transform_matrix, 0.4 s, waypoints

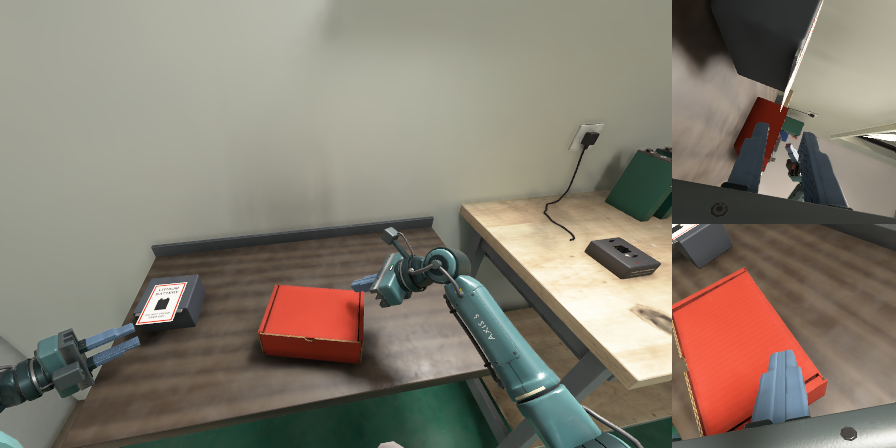R 546 40 137, 23 74 -64, 96 -30 1, 0. L 373 487 89, 77 -62 -14, 18 0 98, 28. Base. Head 10 36. Camera 116 15 616, 80 14 -59, 17 -99 0
right matrix: 0.183 0.955 0.232 0.546 0.610 -0.295 0.735 0.040 0.771 0.007 -0.637 0.137; gripper: 0.000
left matrix: 0.614 0.180 0.769 0.373 0.781 0.002 -0.624 0.487 -0.114 0.984 -0.139 0.089; gripper: 0.028
base: 0.000 0.000 0.000
head: 0.172 0.627

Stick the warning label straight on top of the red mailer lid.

right matrix: 0.182 0.956 0.232 0.546 0.610 -0.294 0.735 0.039 0.771 0.008 -0.637 0.137
left matrix: 0.588 0.208 0.782 0.372 0.790 0.060 -0.610 0.501 -0.173 0.976 -0.129 0.087
